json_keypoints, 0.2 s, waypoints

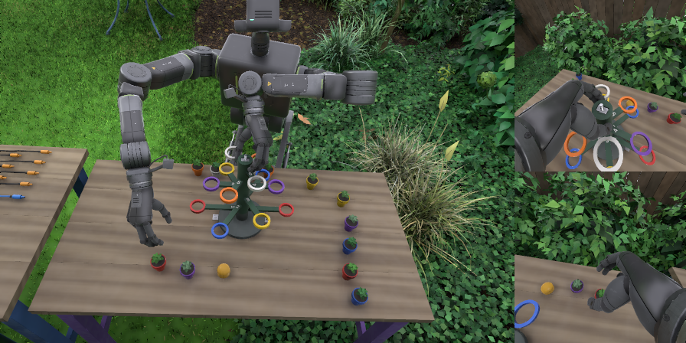R 735 -103 194, -1 42 -91, 100 1 0, 58, tips 15 10 124, 24 83 125, 6 84 125, -10 40 66, -21 39 59. L 506 72 302, 41 -27 -87, -54 -84 0, 48, tips 16 -16 124, 24 -78 125, 7 -79 125, -10 -42 57, -22 -41 52. Base. Camera 1155 214 998, -66 -11 -74, -24 97 7
{"right": {"points": [735.4, -153.3, 302.6, 695.6, -103.1, 193.9, 773.7, -102.5, 193.6], "thumb": [14.9, 10.2, 124.3], "index": [24.1, 82.9, 125.2], "middle": [6.2, 83.7, 125.2], "ring": [-9.9, 40.0, 65.8], "little": [-21.2, 38.6, 59.1]}, "left": {"points": [456.8, 103.6, 406.1, 487.6, 42.9, 301.6, 524.7, 100.3, 301.5], "thumb": [16.0, -15.5, 124.3], "index": [24.2, -78.4, 125.5], "middle": [6.8, -79.3, 125.3], "ring": [-10.3, -42.5, 56.7], "little": [-22.1, -40.8, 51.6]}, "base": [0.0, 0.0, 0.000]}

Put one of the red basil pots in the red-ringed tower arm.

{"right": {"points": [735.3, -153.1, 302.7, 695.5, -103.0, 193.9, 773.8, -102.5, 193.7], "thumb": [15.0, 10.2, 124.3], "index": [24.0, 82.7, 125.2], "middle": [6.6, 84.4, 125.2], "ring": [-10.0, 40.8, 65.2], "little": [-21.3, 38.9, 58.6]}, "left": {"points": [456.7, 103.8, 406.5, 484.8, 38.6, 302.0, 527.6, 105.0, 301.9], "thumb": [15.0, -9.8, 124.3], "index": [24.1, -83.9, 125.4], "middle": [6.8, -84.2, 125.2], "ring": [-10.4, -42.0, 60.6], "little": [-21.0, -39.2, 56.2]}}
